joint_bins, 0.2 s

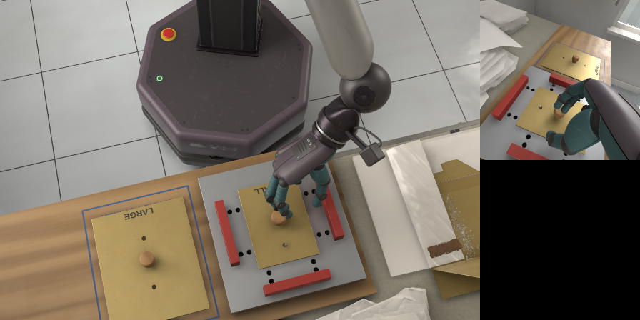R joints -27 48 10 83 117 -55 -30, 625 225 99, 36 16 -92, 38 -93 -1, 37, tips 15 21 124, 23 72 125, 6 73 125, -10 40 66, -22 39 60. Torso joints 611. Camera 977 164 1094, -39 -5 -92, -13 99 0

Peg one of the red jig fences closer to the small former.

118 140 132 116 131 116 133 98 128 128 128 129 129 128 128 128 128 128 128 128 128 128 128 128
